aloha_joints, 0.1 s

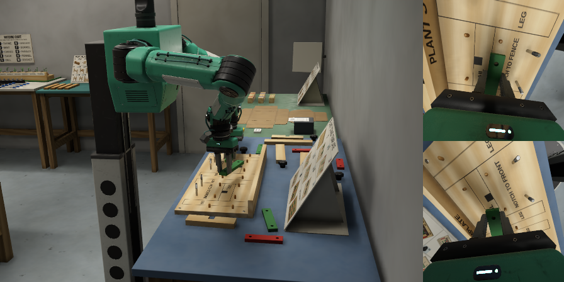R joints 89 26 -129 130 -123 64 43, 354 -105 92, 7 -1 -100, -94 34 -7, 29. L joints 58 45 -102 129 50 -80 0, 335 158 59, 0 0 -100, -100 2 0, 29. Torso joints 797. Base. Camera 617 -1684 681, -18 94 -29, 98 18 -3
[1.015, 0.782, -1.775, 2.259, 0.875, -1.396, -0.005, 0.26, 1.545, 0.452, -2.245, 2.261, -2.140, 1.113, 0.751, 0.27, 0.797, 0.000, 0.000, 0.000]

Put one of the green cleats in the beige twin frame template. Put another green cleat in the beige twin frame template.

[1.002, 0.680, -1.762, 2.231, 0.877, -1.437, 0.065, 0.15, 1.440, 0.654, -2.249, 2.328, -2.302, 1.158, 0.442, 0.14, 0.796, 0.000, 0.000, 0.000]
